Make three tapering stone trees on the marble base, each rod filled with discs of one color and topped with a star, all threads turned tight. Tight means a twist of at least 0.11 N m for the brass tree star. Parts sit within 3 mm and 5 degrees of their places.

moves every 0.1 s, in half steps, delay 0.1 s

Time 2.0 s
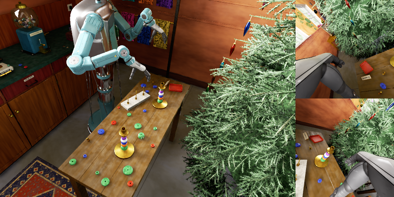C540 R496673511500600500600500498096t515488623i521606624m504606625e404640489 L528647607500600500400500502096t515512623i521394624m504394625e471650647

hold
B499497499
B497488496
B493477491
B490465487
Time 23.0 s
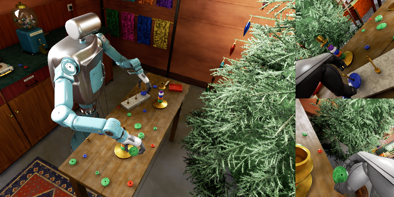C540 R497712402499600499600500497050t515514625i524580625m506578625e407675419 L506723557500600500414500552062t515492624i524415625m506415625e456706627

R574490613 L554510578501484502500
R561488619 L564544593501482502500
R549488625 L567548594500482500500
R530490628 L565550591499480498500
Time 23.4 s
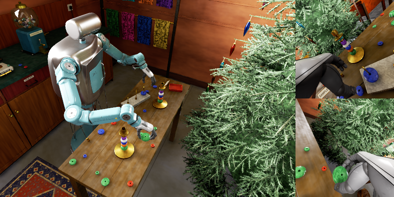C540 R513710430500600499600500497050t515514625i524580625m506578625e419679426 L518725575499600500409499541062t515492624i524415625m506415625e453704637

R514488632 L562550590499480498500
R499488632 L553548576500484500500
R485488632e525512523 L540544558502488499500
R473490631 L523534533
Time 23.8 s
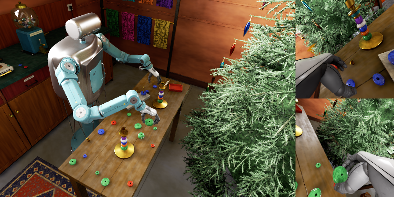C540 R513708458500600499600500497050t515514625i524580625m506578625e425682431 L530735591499600500404499529062t515492624i524415625m506415625e451703641

R465488629 L508524512
R464490630 L501516502
R463490628
R463488628 L500504500
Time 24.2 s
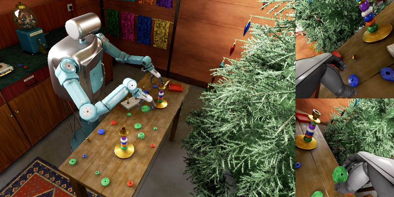C540 R506705485500600499600500497050t515514625i524580625m506578625e432686440 L531739593500600500404500529062t515492624i524415625m506415625e450704641

R463488628
R464488630
R464488630
R464488630e548498588
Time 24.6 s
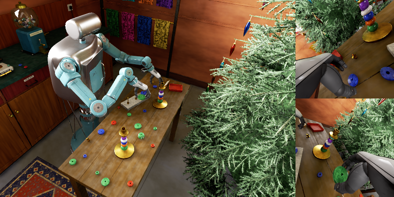C540 R498703512500600499600500497050t515514625i524580625m506578625e443689456 L531739593500600500404500529062t515492624i524415625m506415625e450704641

R464488625503500501500e550474578
R466490613e551452562
R473494594e544444549
R483500560500498500500t501507499e527458531
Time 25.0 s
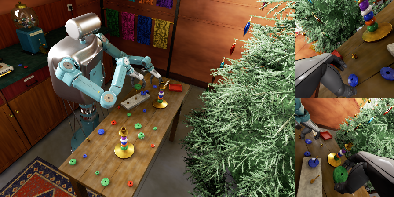C540 R491701534500600500600500497050t515514625i524580625m506578625e453681470 L531739593500600500404500529062t515492624i524415625m506415625e450704641

R492506529e511478513
R496508511e504488500 L499500498
R499506503e504488496
Re504488496
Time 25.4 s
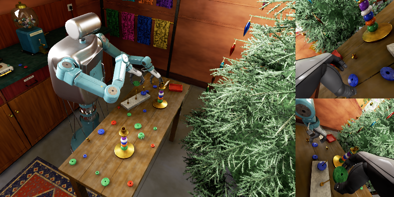C540 R489702540500600500600500498050t515514624i524580625m506578625e455677471 L531739593500600500404500529062t515492624i524415625m506415625e450704641

R500500500e504486496
Re501490497
R500500500
hold
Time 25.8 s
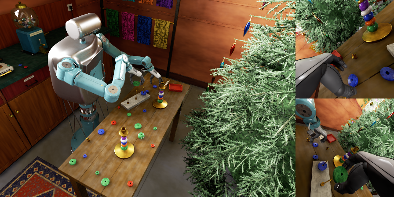C540 R489702540500600500600500498050t515514624i524580625m506578625e455675471 L531739593500600500404500529062t515492624i524415625m506415625e450704641

hold
R501512502e502498499
R499524503e500496496
R499542503e499500494
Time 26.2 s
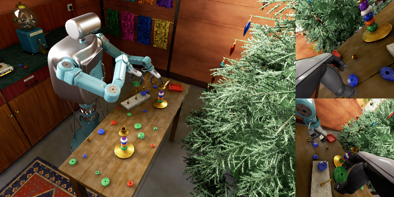C540 R490704540500600500600500498050t515514624i524580625m506578625e455675470 L531739593500600500404500529062t515492624i524415625m506415625e450704641

R500552504e496510496
R501548502
R500534500
R500522500
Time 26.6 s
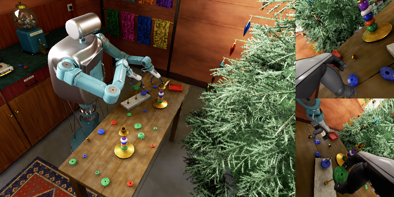C540 R490715541500600500600500498050t515514624i524580625m506578625e454677469 L531739593500600500404500529062t515492624i524415625m506415625e450704641

R500512500
R500512500
R500514500
hold
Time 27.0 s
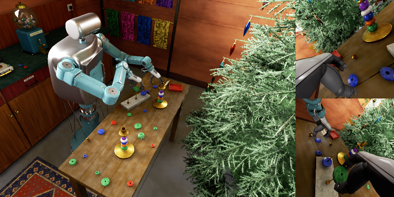C540 R490718541500600500600500498050t515514624i524580625m506578625e453679469 L531739593500600500404500529062t515492624i524415625m506415625e450704641

hold
hold
R500510500
R500524500
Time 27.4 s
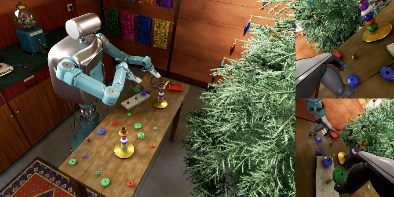C540 R490719541500600500600500498050t515514624i524580625m506578625e453680469 L531739593500600500404500529062t515492624i524415625m506415625e450704641

R500544500
R500558500
R500568500e487526500
R500564500e487524502
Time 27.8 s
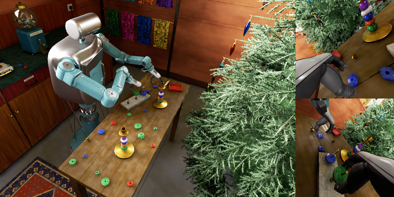C540 R490732541500600500600500498050t515514624i524579625m506578625e450685469 L531739593500600500404500529062t515492624i524415625m506415625e450704641

R500548500e490518503
R500528500
R500514500
hold
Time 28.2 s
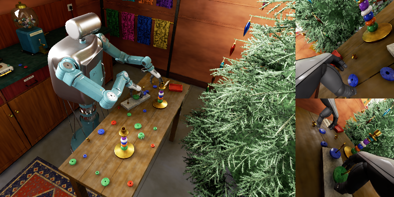C540 R490738541500600500600500498050t515514624i524579625m506578625e449688469 L531739593500600500404500529062t515492624i524415625m506415625e450704641

R500502500
hold
hold
Rt500504500i500499500m500498500
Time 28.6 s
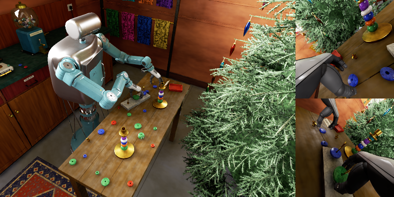C540 R490738541500600500600500498052t515512624i524580625m506579625e449688469 L531739593500600500404500529062t515492624i524415625m506415625e450704641

Rt500499500i500499500m500499500
R500498500i500501500m500501500
Rt500498500i500502500m500502500
R500498500t500498500i500503500m500503500
R500494500t500497500i500504500m500503500
R500486500t500494500i500506500m500507500
R500474500t500495500
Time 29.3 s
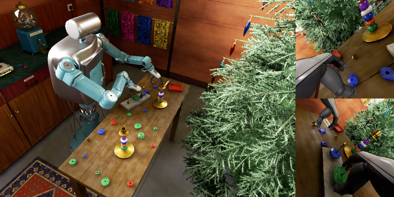C540 R490735541500600500600500498062t515508624i524585625m506584625e449687469 L531739593500600500404500529062t515492624i524415625m506415625e450704641

R500450500m500505500
R499426498
R494406492500496500500e519454488
R485404478500488500500e514450471
